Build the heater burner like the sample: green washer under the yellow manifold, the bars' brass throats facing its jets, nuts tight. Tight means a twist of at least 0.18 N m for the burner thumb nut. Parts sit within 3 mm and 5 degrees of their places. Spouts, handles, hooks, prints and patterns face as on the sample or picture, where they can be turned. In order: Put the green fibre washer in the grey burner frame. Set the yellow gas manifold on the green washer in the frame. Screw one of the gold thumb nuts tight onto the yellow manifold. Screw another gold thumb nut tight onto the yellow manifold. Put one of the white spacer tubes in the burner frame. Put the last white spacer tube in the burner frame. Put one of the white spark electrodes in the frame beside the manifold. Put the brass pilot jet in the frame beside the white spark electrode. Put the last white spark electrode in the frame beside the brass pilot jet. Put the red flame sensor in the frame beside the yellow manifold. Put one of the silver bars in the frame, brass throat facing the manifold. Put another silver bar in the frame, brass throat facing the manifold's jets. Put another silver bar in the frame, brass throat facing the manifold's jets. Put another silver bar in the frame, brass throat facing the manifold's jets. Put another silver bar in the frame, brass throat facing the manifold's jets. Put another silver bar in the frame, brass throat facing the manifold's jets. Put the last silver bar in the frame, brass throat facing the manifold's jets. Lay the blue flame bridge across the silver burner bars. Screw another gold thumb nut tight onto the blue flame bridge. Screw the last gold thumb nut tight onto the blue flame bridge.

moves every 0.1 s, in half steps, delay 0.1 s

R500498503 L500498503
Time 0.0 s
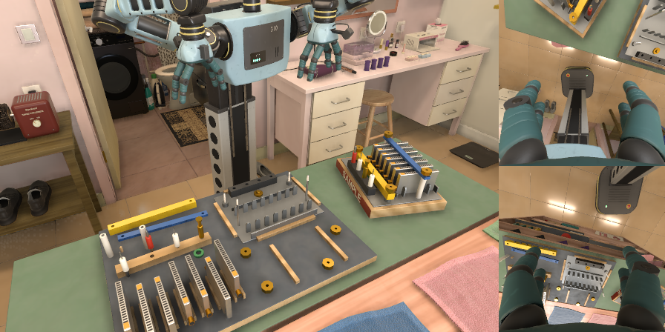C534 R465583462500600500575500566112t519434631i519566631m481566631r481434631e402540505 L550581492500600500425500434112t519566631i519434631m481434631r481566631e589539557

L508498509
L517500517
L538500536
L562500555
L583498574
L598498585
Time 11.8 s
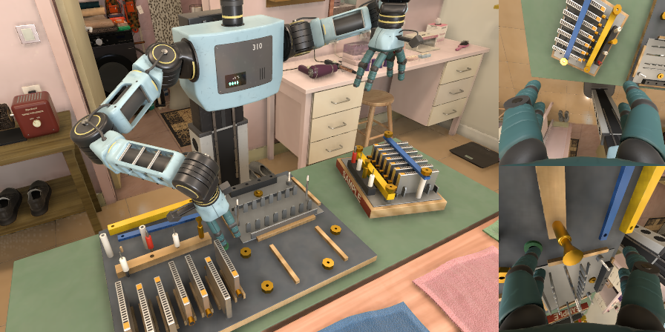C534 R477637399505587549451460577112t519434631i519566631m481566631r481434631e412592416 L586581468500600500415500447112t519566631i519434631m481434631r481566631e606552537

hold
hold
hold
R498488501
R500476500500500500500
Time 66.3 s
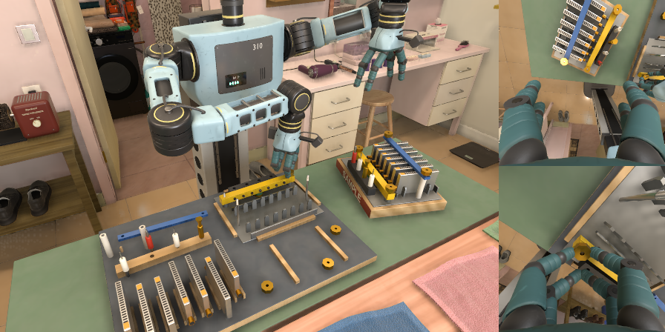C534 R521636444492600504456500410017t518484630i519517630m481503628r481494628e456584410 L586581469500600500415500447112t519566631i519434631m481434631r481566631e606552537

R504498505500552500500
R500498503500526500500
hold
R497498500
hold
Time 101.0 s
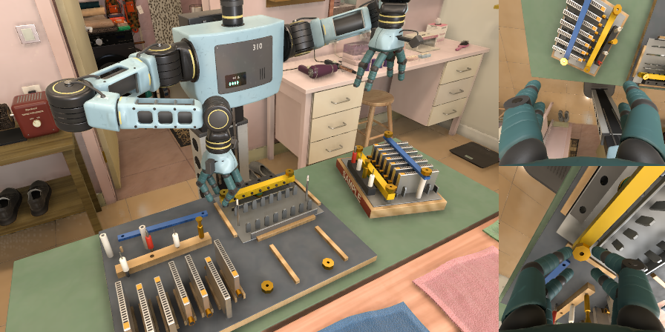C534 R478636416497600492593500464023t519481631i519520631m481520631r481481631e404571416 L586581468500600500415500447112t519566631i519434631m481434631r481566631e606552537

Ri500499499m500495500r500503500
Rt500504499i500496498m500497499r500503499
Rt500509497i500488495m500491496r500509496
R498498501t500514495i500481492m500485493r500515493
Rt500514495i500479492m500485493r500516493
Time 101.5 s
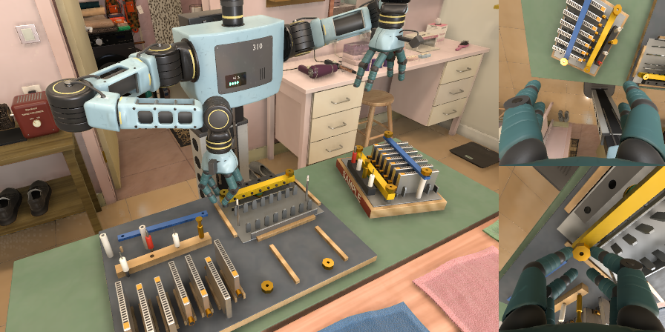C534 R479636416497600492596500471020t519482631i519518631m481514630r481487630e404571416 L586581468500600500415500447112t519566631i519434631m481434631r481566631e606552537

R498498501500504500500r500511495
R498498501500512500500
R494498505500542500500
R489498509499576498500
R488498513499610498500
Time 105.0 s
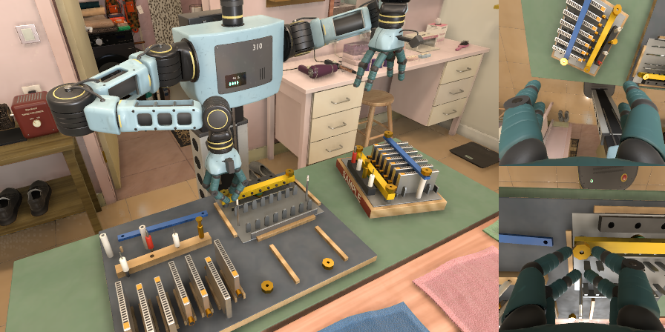C534 R482636416504600493588500547028t519478631i519522632m481512628r481489628e404574417 L586581468500600500415500447112t519566631i519434631m481434631r481566631e606552537

R500498503500496500500m500507502r500493502
R502500506500468500500r500496501
R506500510498432501500
R509500514498398501500
R510498518500378500500m500501500r500499500
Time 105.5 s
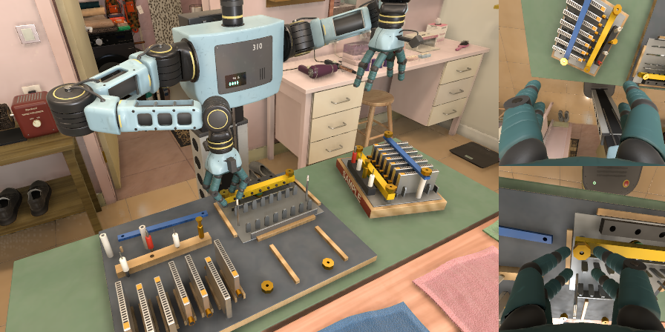C534 R483636417505600494574500567031t519477631i519524632m481522631r481478631e404574417 L586581468500600500415500447112t519566631i519434631m481434631r481566631e606552537

R508498519500368500500
R504498520500366500500e502492499
R501498520500364500500
R498498520500364500500
R494500521500364500500
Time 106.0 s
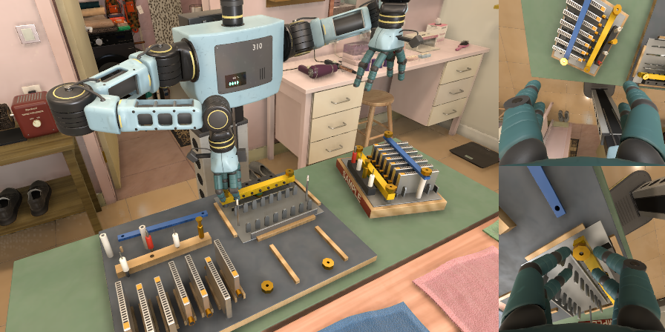C534 R484635421508600501485500599031t519477631i519524632m481523631r481477631e404573417 L586581468500600500415500447112t519566631i519434631m481434631r481566631e606552537

R490500519500364500500
R486500517500364500500
R483498514500364500500
R482498510500364500500e503494497
R481498505500366500500e503494497
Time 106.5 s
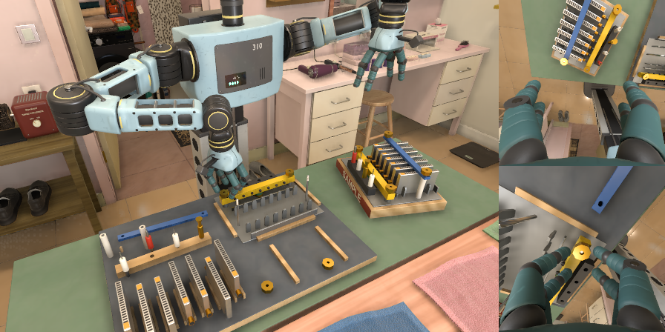C534 R482636424503600507407500538031t519477631i519524632m481523631r481477631e404574417 L586581468500600500415500447112t519566631i519434631m481434631r481566631e606552537

R480500501500366500500e503492497
R480500498500366500500
R482500497500376500500
R485500494500392500500t500505500i500494499m500495500r500504500
R489500496500426500500
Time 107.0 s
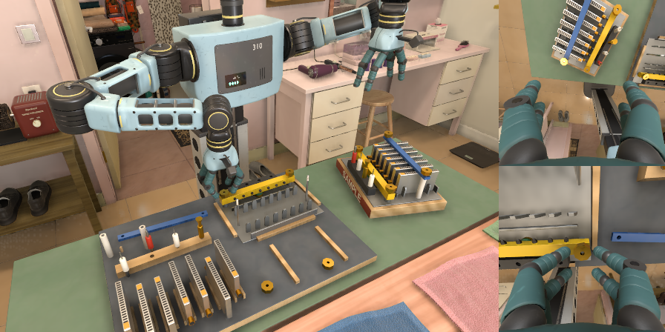C534 R478636424496600507413500451031t519477631i519524632m481523631r481477631e404573416 L586581468500600500415500447112t519566631i519434631m481434631r481566631e606552537

R493500498500458500500t500505500i500494500r500504500
Rt500505500i500495500m500495500r500504500
Rt500501500i500501500r500504500
Rm500495500r500504500
Ri500501499m500495500r500504500
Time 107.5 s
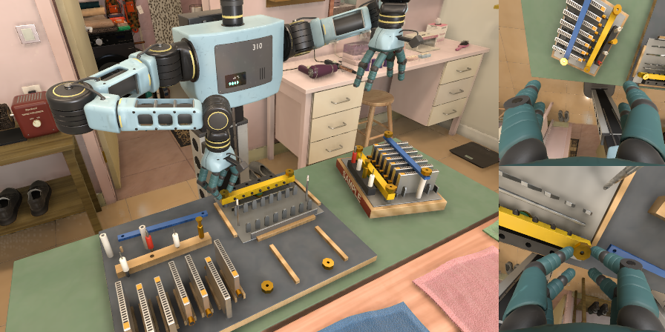C534 R477636423494600505434500425022t519482632i519520632m481516631r481483631e404573416 L586581468500600500415500447112t519566631i519434631m481434631r481566631e606552537

Rr500504500
Rm500496500r500504500
R500500503500502500500r500504500
R500500503500504500500t500511496i500485495m500486494r500513494
R500500503500508500500t500519492i500474489m500476487r500523488
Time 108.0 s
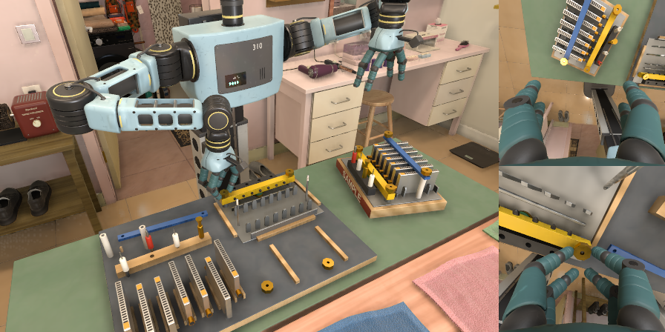C534 R477636423494600505434500425023t519482631i519521631m481511631r481488631e404573416 L586581468500600500415500447112t519566631i519434631m481434631r481566631e606552537

R501498502500514500500t500518492i500474488m500478487r500521488
R504498505500538500500t500518492i500473488m500480488r500519489
R508498506500566500500t500519492i500472487r500520488
R511498507499594498500i500472486m500479487
R514498507499610498500t500521490i500469484m500477485r500523485
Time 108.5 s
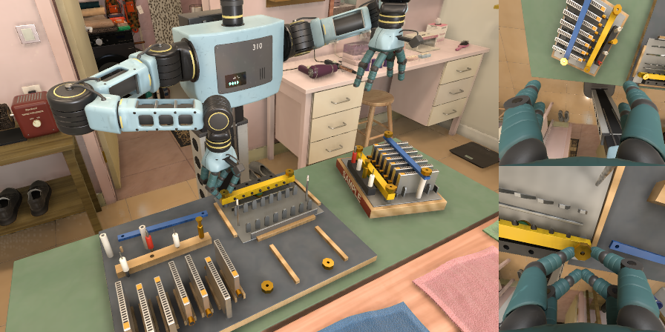C534 R478636424495600507416500446017t519484630i519518630m481504628r481494628e404573416 L586581468500600500415500447112t519566631i519434631m481434631r481566631e606552537

R517498504499618498500t500524488i500466481m500474481r500526482e497496500
R517498501500620500500t500526486i500462477m500471478r500530478
R516498497500620500500t500529484i500459473m500468474r500532475
R515498496500620500500i500459472m500467473r500533474
R512498493500622500500
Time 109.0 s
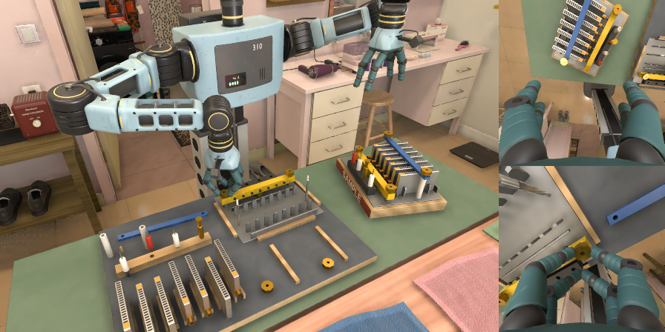C534 R481636424502600508402500522017t518485630i519518630m481504628r481494628e404573416 L586581468500600500415500447112t519566631i519434631m481434631r481566631e606552537

R511498491499622498500
R508498488499622498500
R505498488500622500500e497496500
R504498486500622500500
R501498486500620500500
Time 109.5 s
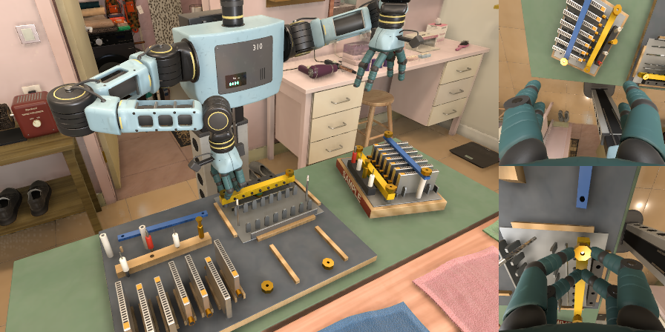C534 R484636421508600503466500594016t518485630i519517630m481504628r481495628e404574417 L586581468500600500415500447112t519566631i519434631m481434631r481566631e606552537

R497498487500612500500
R495498488499600498500
R495498491499582498500
R496498495500564500500
R497498497500540500500
